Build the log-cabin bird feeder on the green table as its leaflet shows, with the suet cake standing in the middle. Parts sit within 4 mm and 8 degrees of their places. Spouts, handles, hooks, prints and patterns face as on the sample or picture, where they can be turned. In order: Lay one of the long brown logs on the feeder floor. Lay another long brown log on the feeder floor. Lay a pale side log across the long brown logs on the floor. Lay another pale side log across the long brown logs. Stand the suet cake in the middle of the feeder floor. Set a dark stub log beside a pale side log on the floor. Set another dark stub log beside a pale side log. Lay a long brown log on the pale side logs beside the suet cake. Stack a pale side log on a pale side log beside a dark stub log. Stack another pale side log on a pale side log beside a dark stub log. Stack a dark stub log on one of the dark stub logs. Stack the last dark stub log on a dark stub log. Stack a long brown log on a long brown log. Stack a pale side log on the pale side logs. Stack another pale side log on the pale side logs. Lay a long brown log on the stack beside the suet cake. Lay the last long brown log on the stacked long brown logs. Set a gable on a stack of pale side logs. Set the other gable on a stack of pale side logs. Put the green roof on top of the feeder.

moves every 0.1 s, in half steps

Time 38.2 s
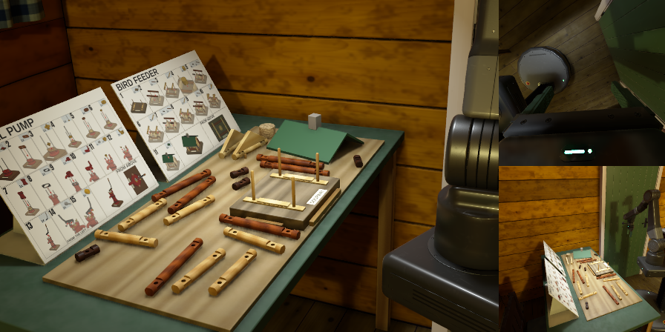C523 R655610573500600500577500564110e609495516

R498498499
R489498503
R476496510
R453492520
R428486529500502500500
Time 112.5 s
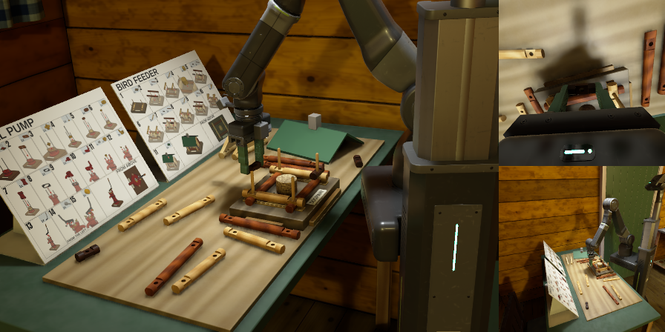C523 R497645594500600500560500580049e531507569

R550450425500488500500
R550454425500488500500
R551458423497486500500
R551462423497486500500
R551468423500488500500
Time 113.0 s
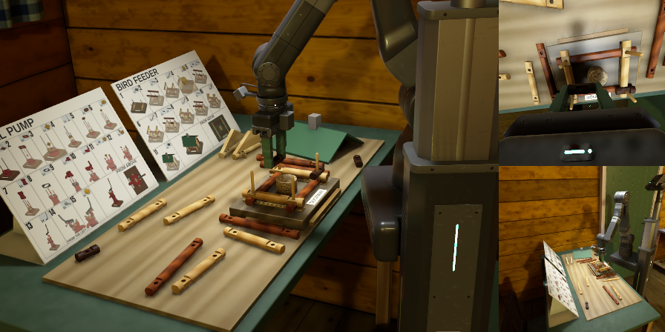C523 R510634572500600500550500587049e550495555

R545478431500492500500
R538488444499494498500
R526500462497496500500
R517508476
R508510488
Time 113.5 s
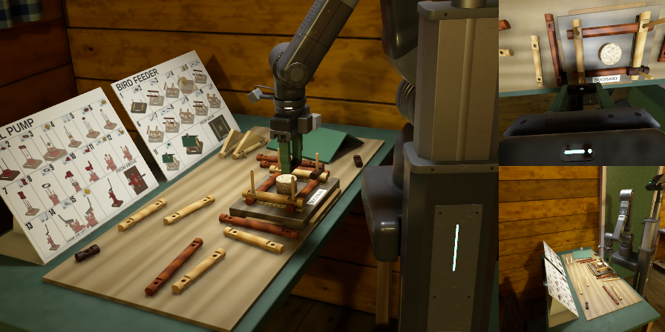C523 R518633560500600500546500589049e560492549

R505508496
hold
hold
hold
R501506502
R501514502500502500500
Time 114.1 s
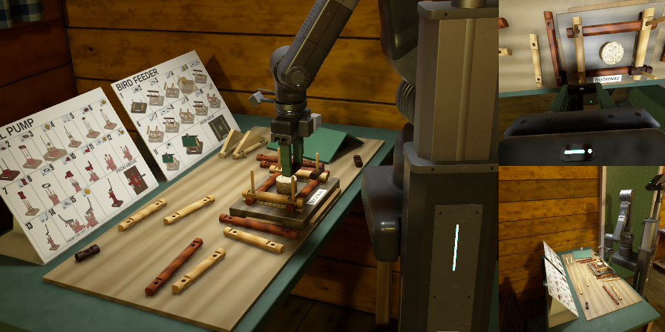C523 R518635560500600500547500588049e558493548

R501520502
R501522502
R501528502
R503534500
R503542500
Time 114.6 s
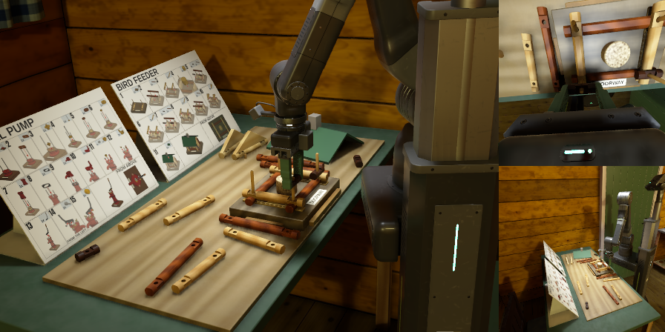C523 R518643560500600500547500588049e548496547

R503546500
R501538502
R501526502
R501516502
R501508502
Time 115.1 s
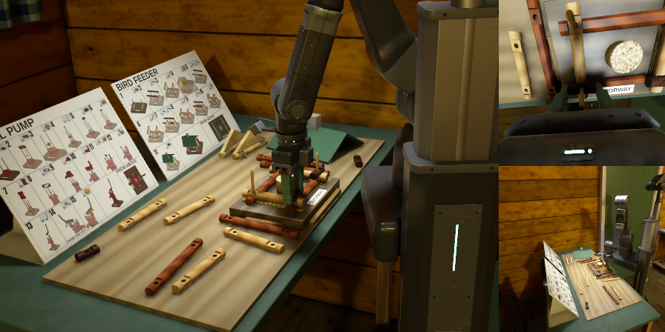C523 R518651560500600500547500588049e536502546

hold
R503500500
hold
hold
R501500502500500500512
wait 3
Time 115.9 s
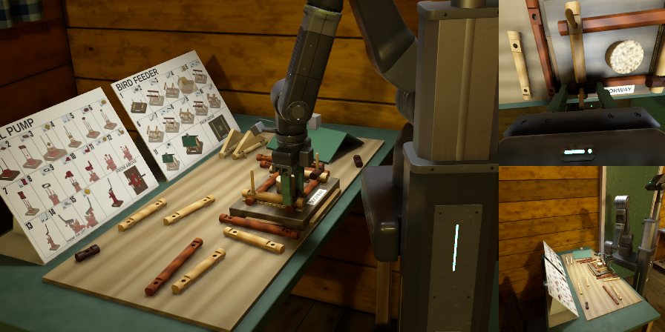C523 R518651560500600500547500588061e535503546

hold
hold
R502496499
R502484499
R502468503
R502442509
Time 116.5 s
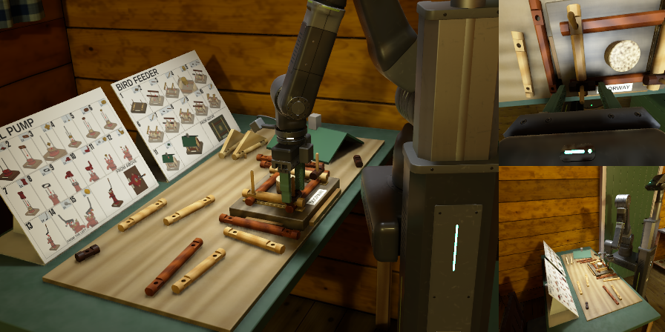C523 R518648560500600500547500588061e540500546

R503422520
R507424548
R511442575
R512466595
R514486604
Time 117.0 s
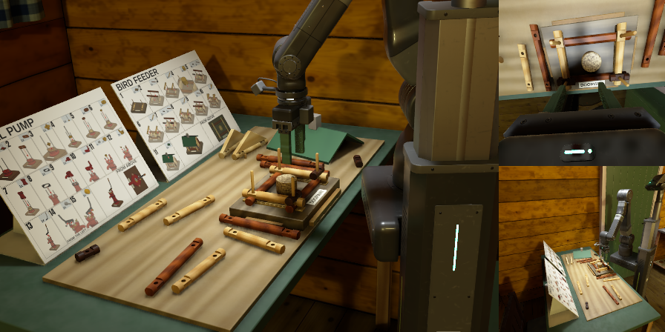C523 R520631575500600499547501588061e561492555

R515502606
R515512606
R515520606
R514528604
R514534604
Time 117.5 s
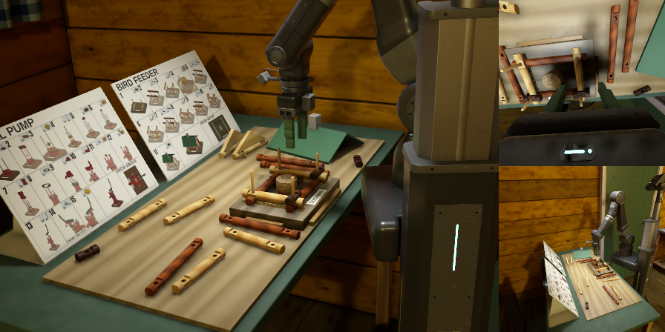C523 R523634604500600499547501588061e555495570

R514538601
R514542598
R514546594
R514546581
R511544565
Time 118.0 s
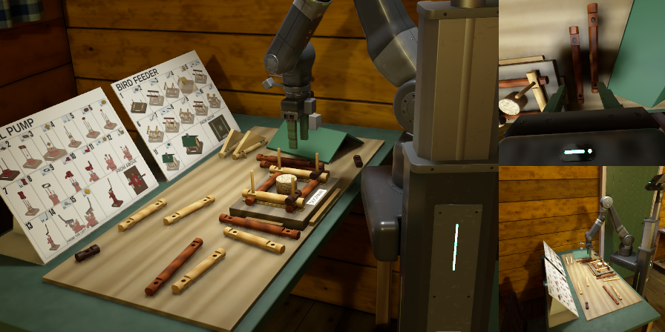C523 R527645630500600499547501588061e546505591

R506536543
R504528525
R503518510
R502510503
hold
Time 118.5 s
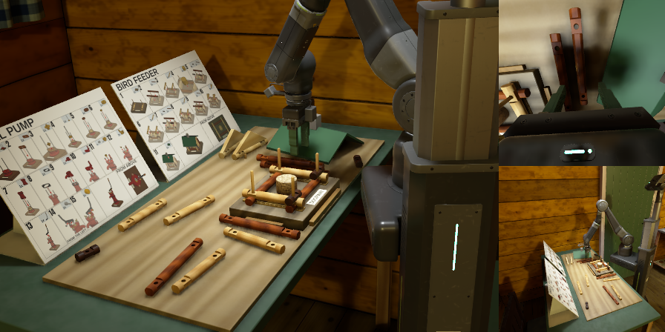C523 R528652637500600500547500588061e543511599

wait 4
R502498496
hold
hold
hold
R502498499500500500473
hold
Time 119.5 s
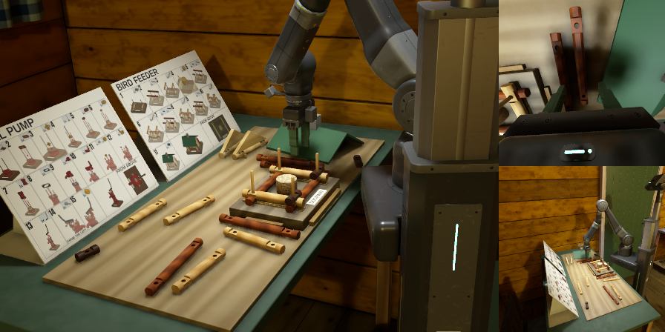C523 R528652637500600500547500588061e543511599

hold
hold
hold
hold
R502506499
R502516499
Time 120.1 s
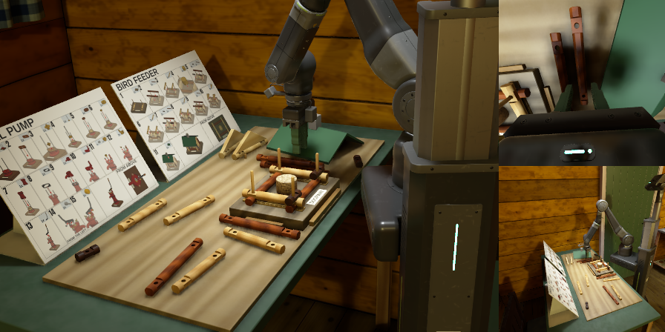C523 R528653636500600500547500588034e542511599

R502526499
R500534500
R502534499
R502526499
R502518499
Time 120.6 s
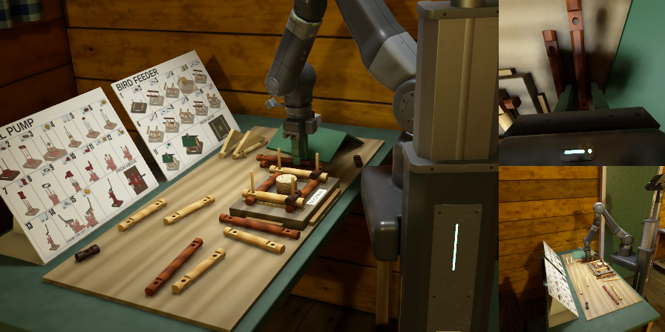C523 R528661637500600500547500588034e538517604

R502510499
R502504499
hold
hold
R502498499500500500482
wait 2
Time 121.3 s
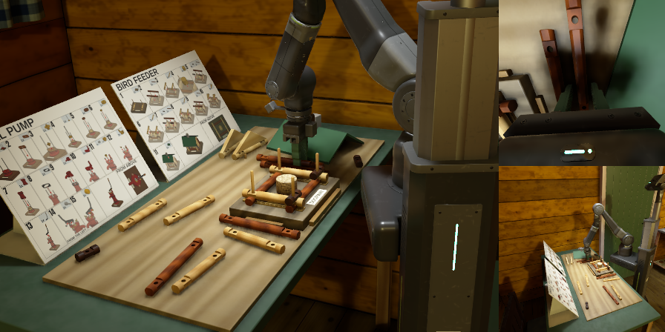C523 R528663637500600500547500588034e537518605

hold
hold
hold
R502496499
R502484499
R502468499501498502500
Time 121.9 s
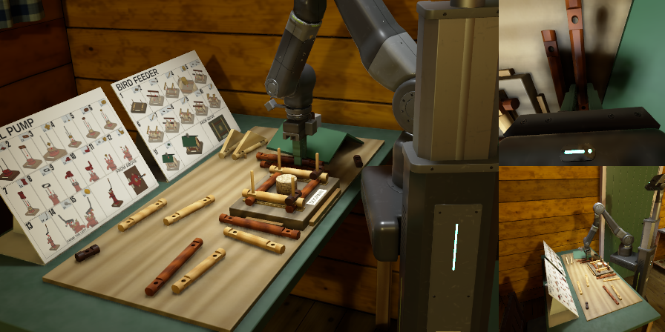C523 R528660637500600500547500588019e538517604

R501448494501488502500
R497436490500476500500
R494440487500468500500
R492448483500464500500
R491452479500464500500
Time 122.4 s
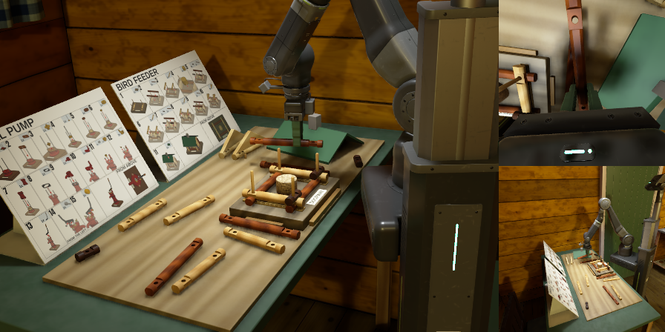C523 R526645633500600500522500598019e545507594

R491456476500462500500
R492458473500462500500
R489460470500462500500
R487462467500462500500
R484466467500464500500
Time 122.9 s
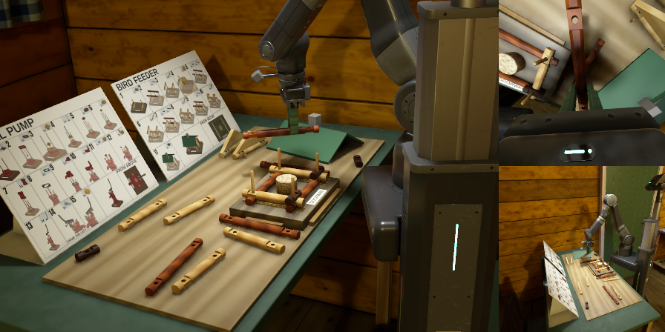C523 R522634625500600500485500599019e551500583

R484468467500464500500
R486470463500462500500
R484472461498462501500
R483476460498462501500
R482480458500462500500
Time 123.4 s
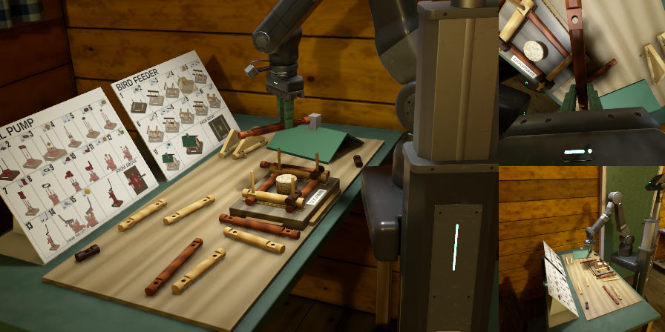C523 R517627615500600500451500587019e555496573

R481482457500464500500
R481486457500464500500
R481492457498462501500
R479498455498462501500
R481504454500464500500
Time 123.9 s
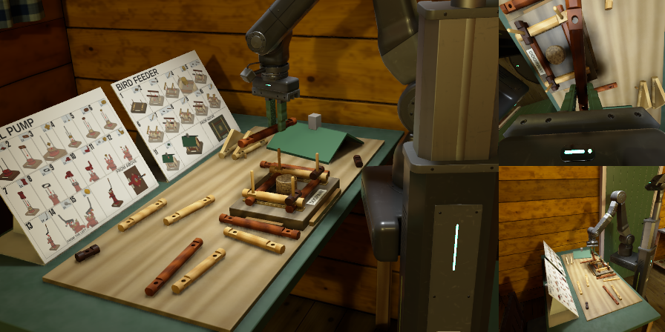C523 R511625603500600500423500564019e556494567

R484514457500464500500
R486526463498466501500
R489532473498478501500
R493532485500490500500
R498524494
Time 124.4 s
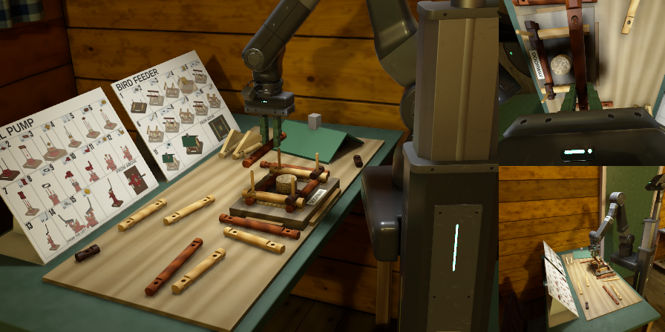C523 R508633595501600500411500546019e550496565

R502512499
R503504500
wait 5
R501500502
hold
hold
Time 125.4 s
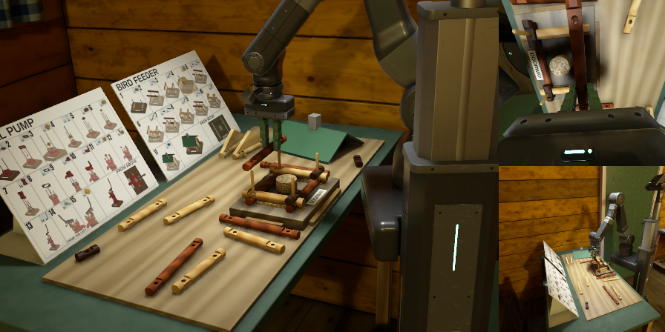C523 R508634595500600500411500546019e548497565

R503498500
hold
R503502500
R503510500498498501500
R503516500
R502520499
R500524500
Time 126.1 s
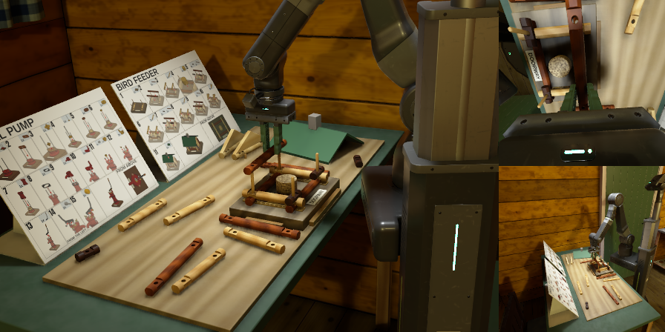C523 R508637595500600499411500546019e545499566

R501530502
R501544502500500500506
R503556500
R504550499
R504532499
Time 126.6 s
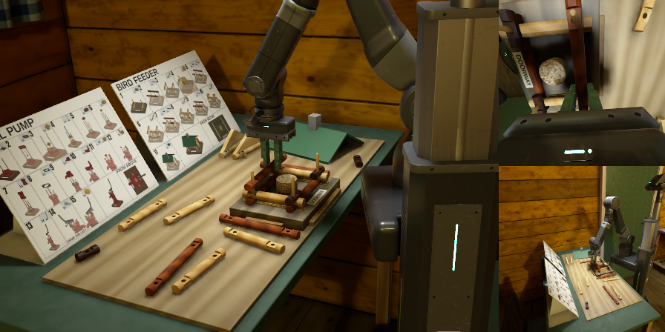C523 R508648595500600499411500546019e535505570

R504520499
R502512499
R502506499
R503502500
hold
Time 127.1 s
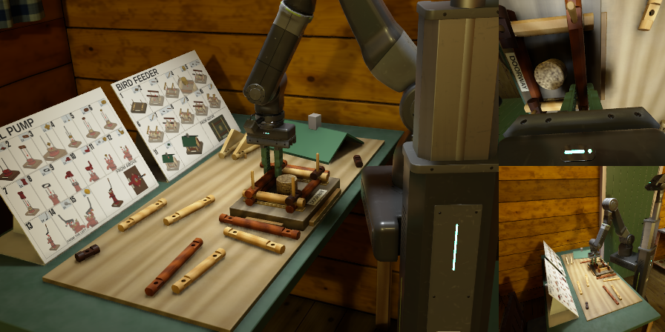C523 R508651595500600499411500546019e532507571

hold
R502498499500500500521
hold
hold
R503500500
R503498500
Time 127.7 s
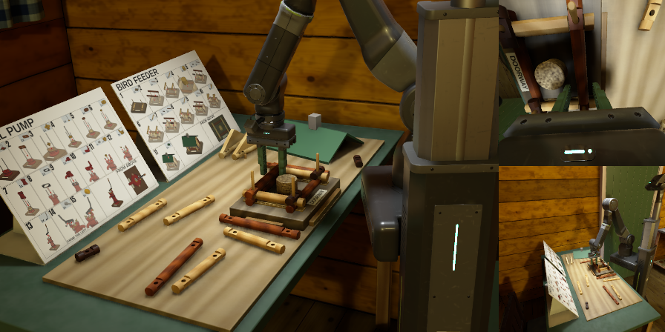C523 R508651595500600499411500546040e532507571

R500486500
R496470498
R478452492
R453442486
R429450478500502500500
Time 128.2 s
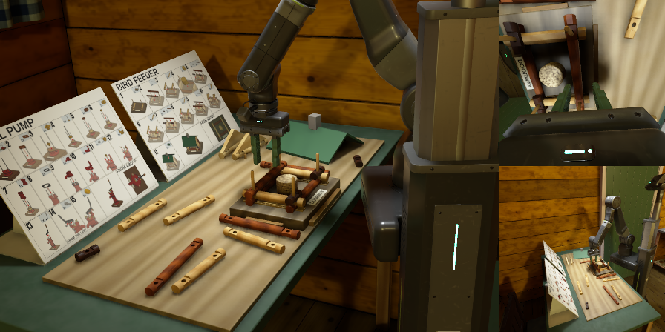C523 R502642593500600500411500546040e538502567

R414464472500504500500
R405476471500504500500
R405484471500504500500
R404492469
R404498469500504503500
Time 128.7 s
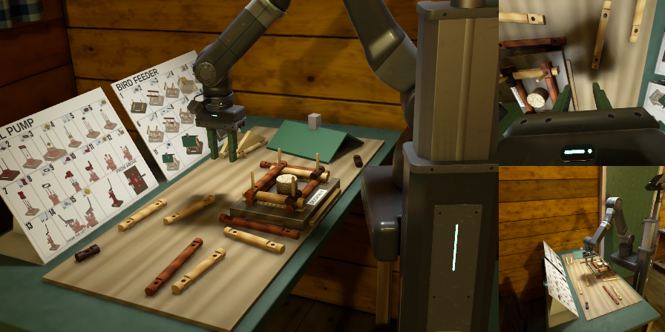C523 R476636585501600500413501549040e530506561

R402504470500504503500
R405506471500504500500
R405512471500504500500
R405518471
R407526470498504501500
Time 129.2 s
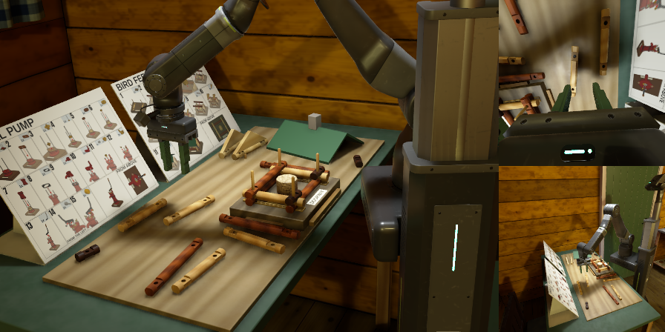C523 R449638577501600500414500552040e515518556

R412532473
R426538477500502503500
R442542482
R464538490
R483530495500502500500
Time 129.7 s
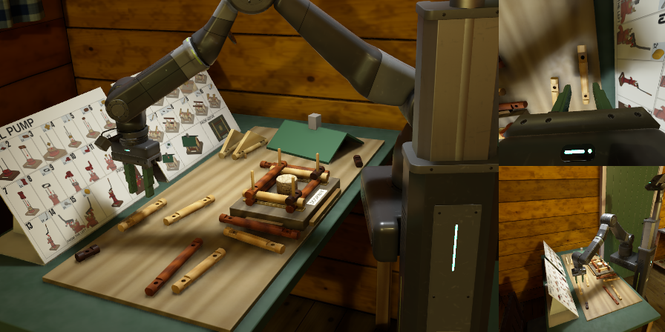C523 R430649571500600500416500554040e502533554

R494520499
R500512500
hold
hold
hold
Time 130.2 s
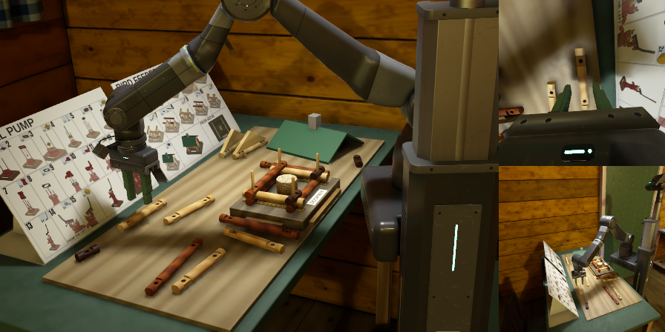C523 R429652571500600500416500554040e500536553

R501510502
R500522503
R500532503
R501536502
R501530502
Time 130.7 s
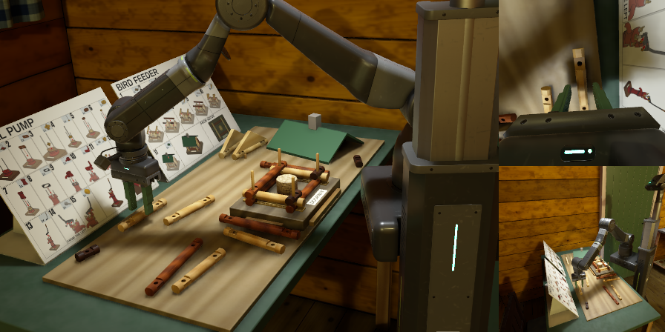C523 R429660571500600500416500554040e497540554

R501522502
R503514500
R503506500
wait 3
R501500502500500500476
hold
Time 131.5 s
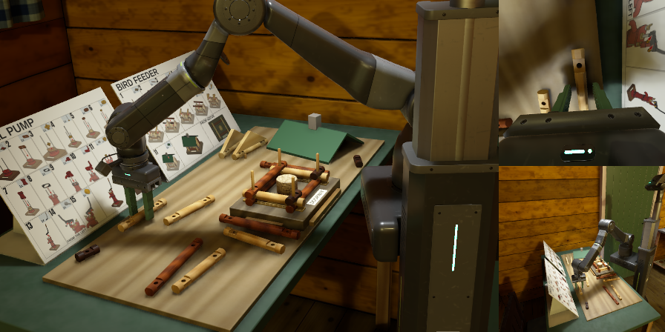C523 R429663571500600500416500554040e496542554

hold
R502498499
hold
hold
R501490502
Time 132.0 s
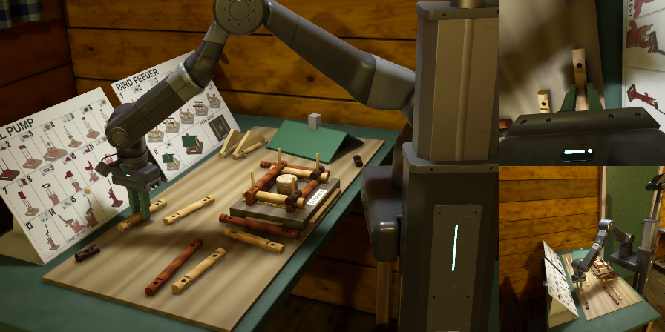C523 R429663571500600500416500554019e496542554

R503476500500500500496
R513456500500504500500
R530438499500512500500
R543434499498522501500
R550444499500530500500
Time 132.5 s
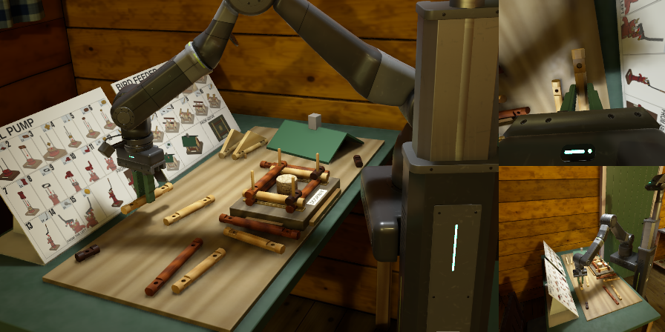C523 R434650571500600500422500562020e503531553

R554454498500536500500
R557460498500536500500
R560462498500536500500
R560464498499538498500
R562466497499538498500
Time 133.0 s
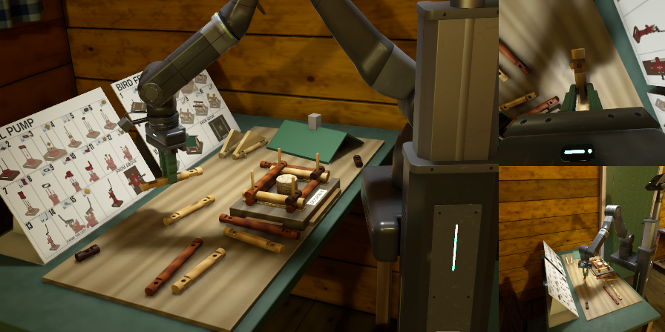C523 R450639570499600500448500585019e516517553

R563470499500536500500
R564472497500536500500
R564474497502536499500
R564474497502536499500
R564476497499536498500
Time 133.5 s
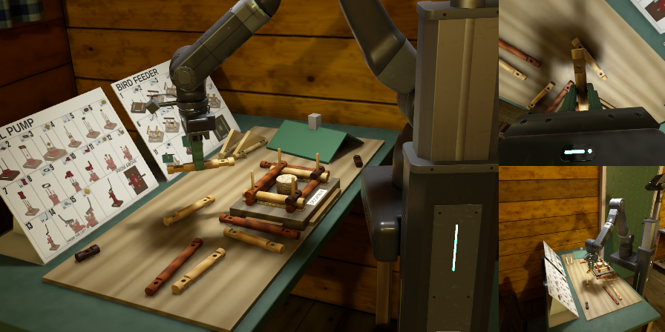C523 R467632569500600501481499598019e530506552

R567478498499536498500
R567482498500538500500
R567484498500538500500
R569486496500536500500
R569490496500536500500
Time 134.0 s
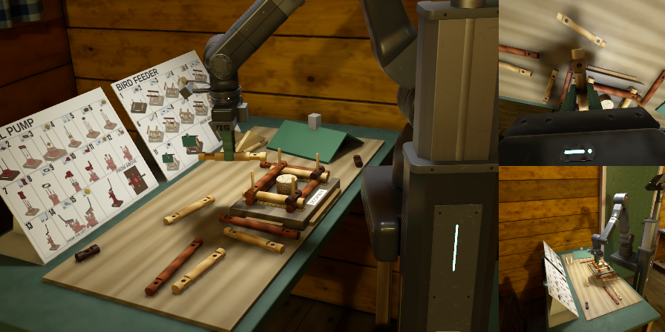C523 R486627568500600500517500599019e544498552

R569494496500536500500
R567502498499534498500
R567512498499530498500
R554522498500520500500
R534528498500510500500
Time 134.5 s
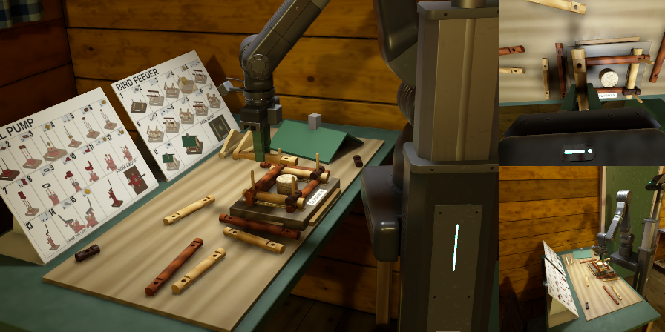C523 R503629567500600500544500590019e553494551

R520524499
R508516501
R503508500
hold
hold
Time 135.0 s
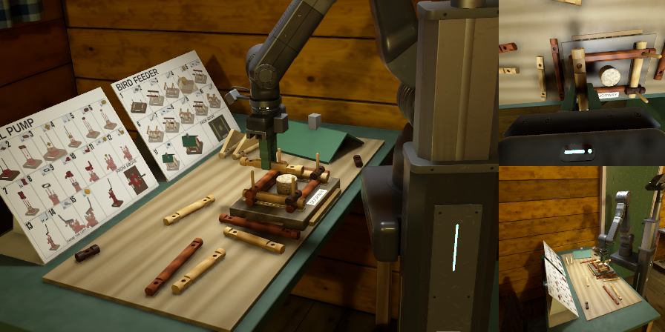C523 R505633567500600500546500589019e550495551

hold
R503506500
R503514500
R503518500
R503518500
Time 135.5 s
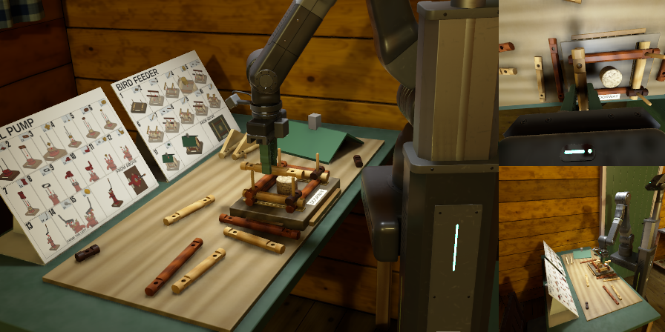C523 R506637567500600500546500589019e547496551

R503524500
R501528502
R501536502
R501540502
R501534502
